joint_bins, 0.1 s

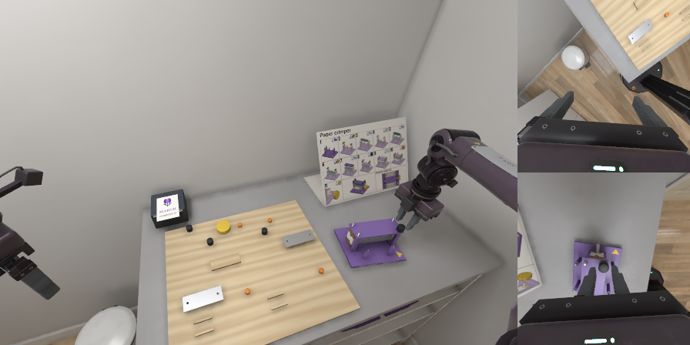R joints 64 70 -70 52 -81 -4 157, 446 -612 142, 0 0 -100, -100 -5 0, 28. L joints 145 46 -139 111 -73 31 98, 452 270 351, 0 0 -100, -71 -70 0, 110. Torso joints 879. Base. Camera 136 -29 740, 73 -25 -64, -32 -95 0

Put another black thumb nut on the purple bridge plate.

130 130 126 132 127 127 105 65 128 128 128 128 128 128 128 255 128 128 128 128
